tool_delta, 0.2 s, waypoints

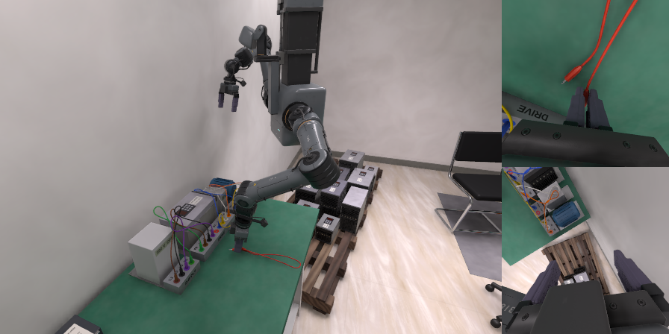R -135 334 1400, -16 98 -8, -74 -7 67, 94. L -73 777 813, -20 98 -2, 1 -2 -100, 10. Base. Camera 817, -1 45 90, 100 2 0

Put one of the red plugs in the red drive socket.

R500500500 L490496452490506505490 B500500500
